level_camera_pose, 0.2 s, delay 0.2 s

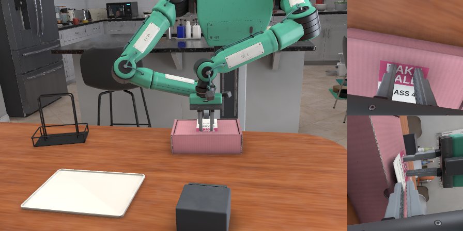R 107 447 1255, -10 17 -98, -2 -99 -17, 6. L 96 454 1141, 0 100 -1, -99 0 10, 27. Base. Camera 542, -2 33 94, 100 5 0
R527612564490517402498401483006 L524614535500600499401500510027 B500500500

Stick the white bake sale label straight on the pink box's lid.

R520604572491517402498401483008 L524612536500600499401500511028
